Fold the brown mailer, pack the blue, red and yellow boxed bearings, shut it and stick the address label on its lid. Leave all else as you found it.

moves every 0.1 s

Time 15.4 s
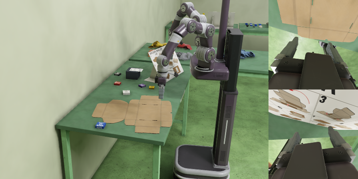C522 R581691917500600500515500599094e605578884 L543694705501600500515500599094e582585728

R501499500500500500460 L501499500500500500460
R497488494502501502460 L499487506498499503460
R490472487506502505460 L497467516496498508460
R486461481509502508460 L496454522495498512460
R486459478508502509460 L497451525496498513463
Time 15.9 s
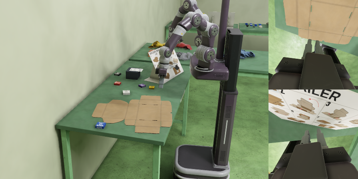C522 R576679911492599510518491598014e609571874 L541680712488599494512508599000e591577736

R486459477507502509475 L497452527497498513500
R485460475506502510500 L497453529498497512500
R485461473505502510500 L498454532499497512500
R485462471504503510500 L499456534501498512500
R486464468502503511500e529486469 L502459537504498512500e520487508
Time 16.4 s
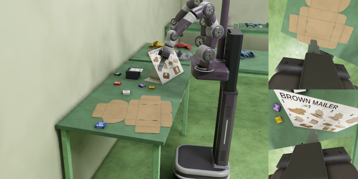C522 R570660898477595521524485596000e623561853 L540657727468594489505513599000e613563749

R488466465500502512500 L505462540506497512500
R490469462499502511500 L510469545507497511500
R492472459497502510500 L515477549510497507500
R494478455494502510500 L513487538509498504500
R496484452492502508500 L506495518
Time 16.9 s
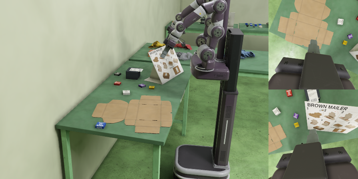C522 R565644875458589519532494595000e641558840 L546643749453588498498501600000e632557751

R497491463493502505500
R498497482
hold
hold
hold
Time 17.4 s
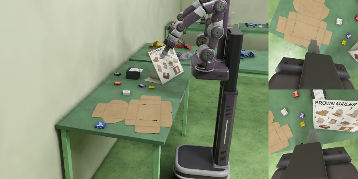C522 R565643868456588516533500594000e646557840 L546643750453588499498500600000e632557751

hold
hold
B504504501
B510512502
B517520503
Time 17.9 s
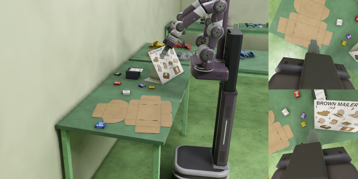C522 R562643866455588515533500595000e644557838 L544642748453588498498501600000e630557749

B523527504
B528533505
B533539505
B537543506
B540547507
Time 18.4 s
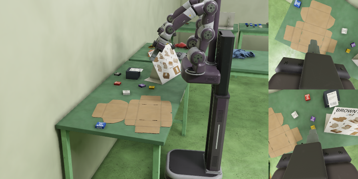C522 R540643846455588514531500595000e624557822 L524643728453588498496500600000e613557733

B543550507
B544552507
B544553508
B543552508
B542549507
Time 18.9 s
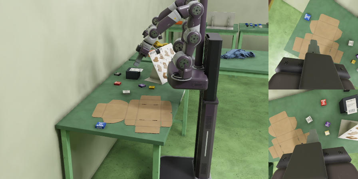C522 R510643818455588513528500596000e596557797 L498643699453588497493500600000e587557708

B540546507
B536542506
B531536505
B526530504
B520524504
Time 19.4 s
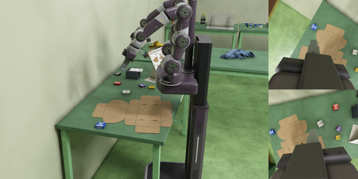C522 R489643798455588513526500597000e575557778 L479643679454588496491500600000e567557688

B514516503
B507508501
hold
hold
hold
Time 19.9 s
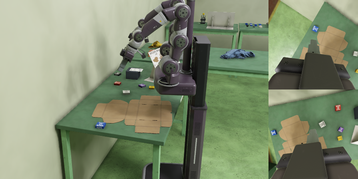C522 R487643796455588512526500597000e570557774 L477643677453588495491500600000e563557684

hold
hold
R499500499
R500505500e500505500 L500505500e500505500
R500513501e500514500 L501513501e500514500
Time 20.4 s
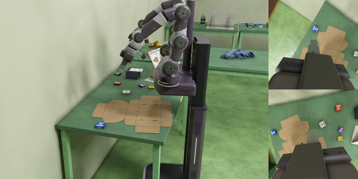C522 R487645795455588512526500597000e570558774 L477645676453588495491500600000e563558684

R500520500e500520500 L500520501e500520500
R500524500e499522500 L499524500e499522500
R500524500e499522500 L500524499e499522500
R500519500e501522500 L500519500e502522500
R500511500e503517499 L500511500e503517500
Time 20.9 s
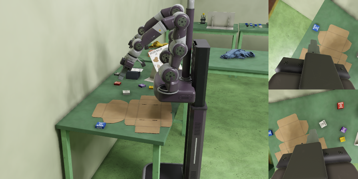C522 R487656795455588512526500597000e570570774 L477657677453588495491500600000e563570684

hold
hold
hold
hold
hold
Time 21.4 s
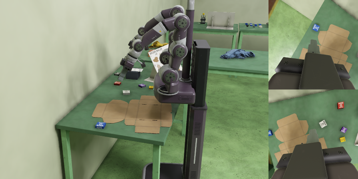C522 R487657795455588512526500597000e570571774 L477657676453588495491500600000e563571684

R487514490500498498540 L499515510500501497540
R473528480499497496500 L498529520500502494540
R466534477499496495500 L495535524500503493540
R466534477499496495500 L494535524501503493540
R468533476499496495500 L497535524501503493540
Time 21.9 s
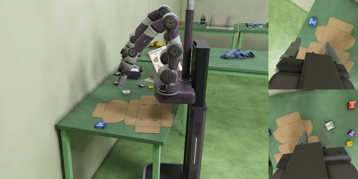C522 R472672786462592509521498598040e548572778 L475672687463593497495501600092e549571683

R469533476499496495500 L499534524501503493514
R469533476498496496500 L499534524501503493500
R469533476498496496500 L498534524500503493500
R468533477499496496500 L498535524500502493500
R468533477499496496500 L499534524501502493500
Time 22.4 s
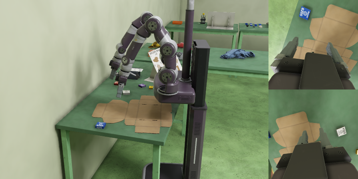C522 R455689773471595506514498599040e520581774 L474691699476597498499502600094e527576689

R469532477499496496500 L499534524501503493500
R470532477499496496500 L499534524501503493500
R469532476499496496500 L499534524501503493500
R469532477498497496500 L499533523501503493500
R469532477498497496500 L499533523501503493500
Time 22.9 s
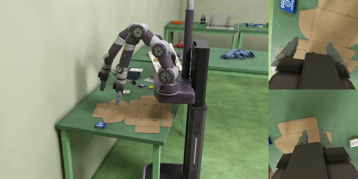C522 R438707761480598503507499600040e498599768 L473709711490599499505501600094e507588700

R469532477499496496500 L499534523501502493500
R470533477499496496500 L499535522501502493500
R472536479499496496500 L499535519501503494500
R480541485 L500536515501502496500
R488543491499499500500 L501537510
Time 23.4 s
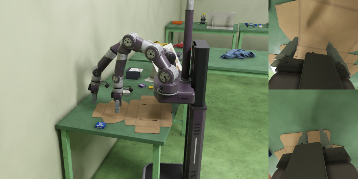C522 R424728751487599501502499600040e484624762 L472729721501600500508500600094e494604710

R495533496 L501528505
R499520499 L501518502
R501512500 L501512500
R501509500 L501509500
R501505500 L501505500
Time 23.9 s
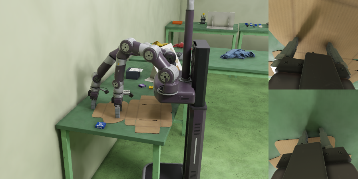C522 R423736750486599500501500600040e481634761 L472737722500600500508500600094e490613713

hold
hold
R506504500 L501506500
R510503499 L500509500
R510503499
R509503499499500498500
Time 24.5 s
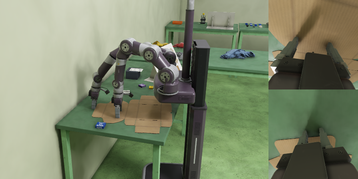C522 R424736750484599500502500600039e482633761 L472737722501600500508500600094e489613713

R509501500493499498500 L500509500
R510499500487498498500
R510498501485497497500
R510498501485498497500
R510499501490504494500
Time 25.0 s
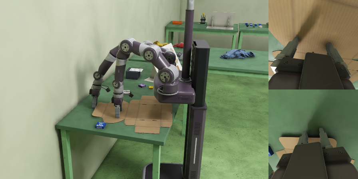C522 R424735750484597482500518598039e482630768 L472737722501600500509500600094e490613713

R511501500495510489500
R511499499497507484500
R512496498498502482500
R515490497499501487500
R518484496500501494500
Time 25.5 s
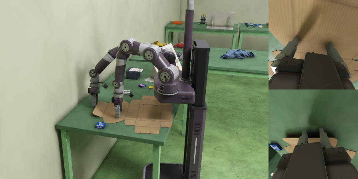C522 R426732751500597476514524596040e480633770 L472737722501600500510500599094e490613713

R524480495506499497500
R530481494513498497500
R535485493513499497500
R536489494509499499500
R535495495505499500500
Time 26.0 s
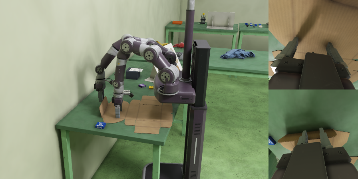C522 R441722749502600493511507599040e487617763 L472737722501600500510500599094e489613713

R534500496502499501500
R532507497501499501500
R528512497500498500500
R517509498500499500500
hold
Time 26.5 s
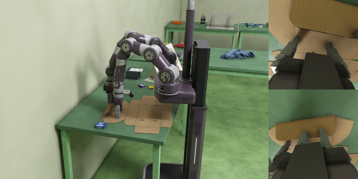C522 R455725747499600495508505600040e492611760 L472737722501600500510500599094e489613713

hold
hold
R500482507
R503466516500500499460
R514473529503502499500
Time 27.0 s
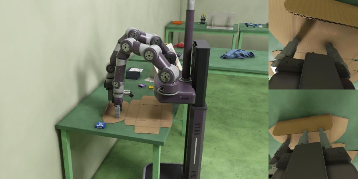C522 R456718751499600495509505599023e495605763 L472737722501600500510500599094e489613713

R524491539507504498500 L498507498500498501460
R525503546509505498500 L495493490498497501460
R520508548509505498500 L491480478495496501460
R516513549509504498500 L488479464494496501460
R514519547509504499500 L487487454493497501460
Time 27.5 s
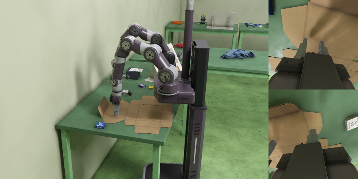C522 R467719775502600508516491598000e498601773 L469732714500600495506505600025e490609707

R511530538507504499500 L487494449493497501475
R507538527506503499500 L485497449493497501500
R503532514 L482504452493498500500
R501520504e489519501 L483511458494498500500
R501513501e492511500 L490514475
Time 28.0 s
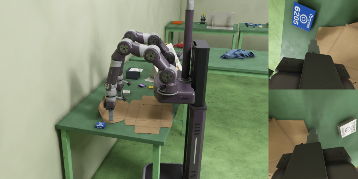C522 R470734787504599516520483596000e491613778 L460733689500599484502516599000e485611693

R501510500e494509500 L497513491
L500511499
L500509501
L501506500
hold
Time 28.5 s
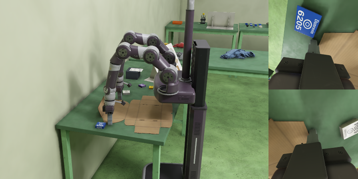C522 R470736787503599517520483596000e490615778 L459737687500599483502517599000e483616693

hold
R499503496 L501504507
R497503492500500499500 L501503513500499499500
R497502493499500494500 L501502511500498494500
R498501496497501489500 L500501506500498489500
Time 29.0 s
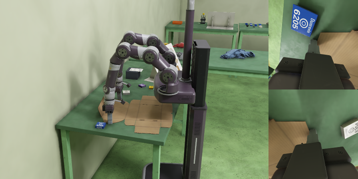C522 R469736786507598517520482596000e489616776 L460737689504598481501519598000e482617695

R498501497496502486500 L500501504501498486500
R498500497496503486500 L500501504502497486500
R498500497496503487500 L500500503501497486500
R499500496496502488500 L500500503502498487500
R499501495493496493500 L501501504506504492500
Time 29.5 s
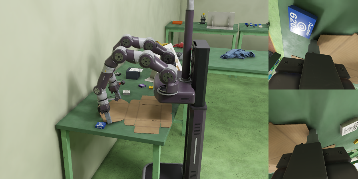C522 R469735786533594511518482597000e484622779 L459736689530594482503518598000e477623694

R498501495488491499500 L501501505511509497500
R499499494484493503500 L501499506516507499500
R499494493482498503500 L501494507518502499500
R498485490486501502500 L501485510514500499500
R499479489492501501500 L502479511508500499500
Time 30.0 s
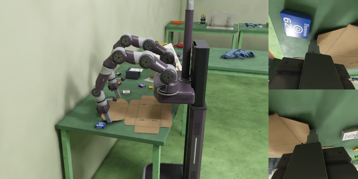C522 R468733784533594492509505599000e485620785 L459734691533594501513495599000e477621687

R500485491496500501500 L502485509
R500495494 L502494506
hold
hold
R499491487499501507500 L503491512503499507500
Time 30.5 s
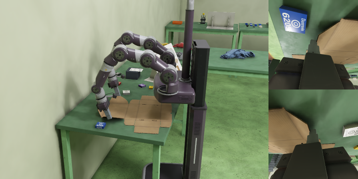C522 R468729782532594489509508599000e486617785 L459730693533594503512492599000e478618688

R498482477500502515500 L504482523504498514500
R498484469500502518500 L506484532504498517500
R498491466500502517500 L505491534504498516500
R497498468499502514500 L504498532504499513500
R497504470499501510500 L504504530503499510500
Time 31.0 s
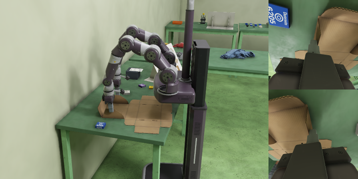C522 R467723767504599489510511599000e495604775 L461724708506599510512489599000e488605695

R497512473499501505500 L504511528503499505500
R498518475 L503518526
R499524480498500501500 L503524520502499500500
R499525486 L502525514502499500500
R500516494499500500500 L502516507
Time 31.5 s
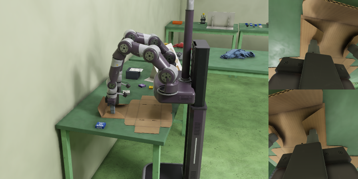C522 R465732756499599487510513599000e491612767 L462733719501599513510487599000e486613704

R501503499 L501503501
R501487505502500500500 L500487495498500501500
R502474512505500499500 L499475487495500501500
R503471522508500499500 L498471476491500501500
R504476533510500499500 L497476466489500501500
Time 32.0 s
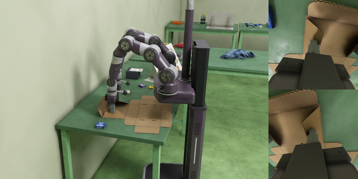C522 R466726760500600494510506599000e494606768 L462727715500600506511494599000e488607702

R506489543511502498500 L496488456488498501500
R505501549512504498500 L495497450488496501500
R497507546510504499500 L492486459490495500500
R488509540508503499500 L488470470492494500500
R484510537507502499500 L482472467493494501500
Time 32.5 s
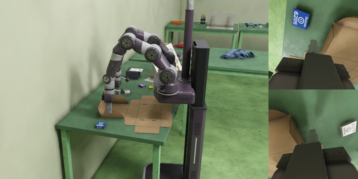C522 R465726783502599511516489598000e492607777 L458719694500599489504511599000e490601694

R484510534506502499500 L478483462493495500500
R489506521504502500500 L485493473495497500500
L494497489
hold
L502498499
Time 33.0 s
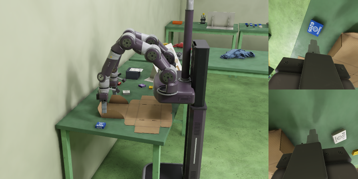C522 R460729792503599516518483597000e490611781 L451715684500599483499517599000e490600689

hold
hold
B496500500
B485501499
B470502497
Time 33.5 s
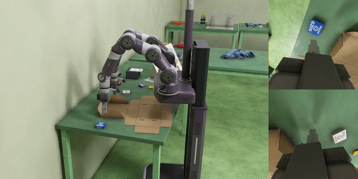C522 R461730792504599517518483597000e492611781 L453715683501598483499517598000e492600689

B457503496
B448504496
B443504495
B444504495
B451503496
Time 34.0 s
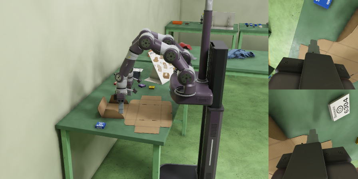C522 R491729790503599517520483597000e520611778 L481714681499598483501517598000e519600686

B462503497
B475502498
hold
hold
hold
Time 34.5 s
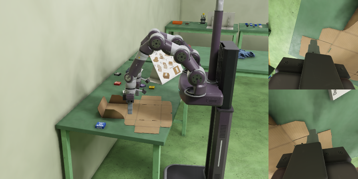C522 R503729788503599517520483596000e532611776 L492714679499599483501517598000e530600684

hold
hold
hold
hold
hold
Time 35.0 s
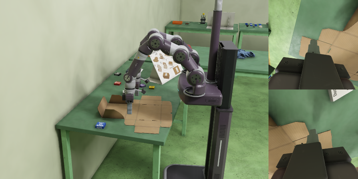C522 R502729788503599517520483596000e532611776 L491715680499598483502517598000e530600684

R500502500 L500502500
R500511501 L501516500
R500520502500499500500 L502532499
R500520501 L502540499500499500500
R500513500 L502539500
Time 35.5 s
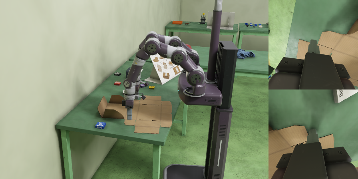C522 R502736789504599517519483597000e529617777 L491727679500598483501517598000e524609685

R501505500 L502530500
L501521500
L500514500
R501504499 L500510501
R501503494 L501504506
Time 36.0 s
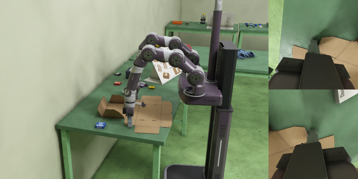C522 R502736789503599517519483597000e529617777 L492737679500598482501518598000e520618686

R500503489500500499500 L501502512500500500500
R500502490499501494500 L501502510500499495500
R500501494498502490500 L501501505501498490500
R500501496496502488500 L501500503501497487500
R500501497496502487500 L501500502501497487500
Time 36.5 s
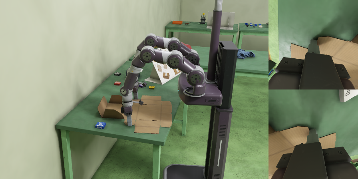C522 R501736787516597516519481596000e527620775 L492737682513597482501518598000e518621687

R500500497496503488500 L501499502501497487500
R499500497496502489500 L501499503502498488500
R499501496493496494500 L500500504506504493500
R499501496489490500500 L500500505511510497500
R499498495484493503500 L501497505515508499500
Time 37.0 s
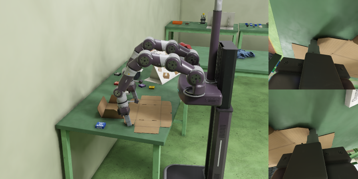C522 R501735787531595507511489599000e524626778 L491737682528595487510511599000e515626685

R500493493482498502500 L501492506517503499500
R500482490487500502500 L501482509514500499500
R500476488493500501500 L502475512508500499500
R500482490496500501500 L503482510
L502494505502500500500
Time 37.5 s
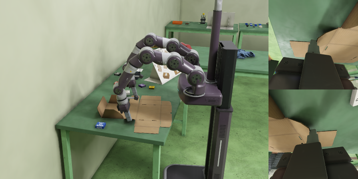C522 R501728783528595490508508599000e527619783 L492729685530595504512492599000e517619680

hold
hold
hold
R499489486500501507500 L503489514502499507500
R498479474500502514500 L504479526503498514500
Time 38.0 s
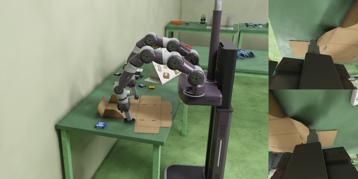C522 R500726782524596490509508599000e529616782 L492727687526596505512492599000e519616681

R498482465500502517500 L505482535504498517500
R498489464500502516500 L505490537504498516500
R497497465499501512500 L504497536504498511500
R497504466499501507500 L504504534503499506500
R497513469498501503500 L504513532502500503500
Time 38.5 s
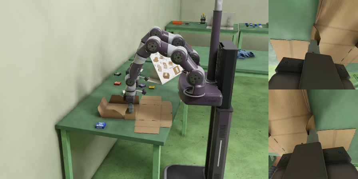C522 R499722763500599489509511599000e534606770 L494723706502599511511489599000e527606691

R498520472 L504520529502500501500
R499527478498500500500 L503527522502499500500
R499529485 L502528515502499500500
R500519492 L502518508
R501503499 L501504501
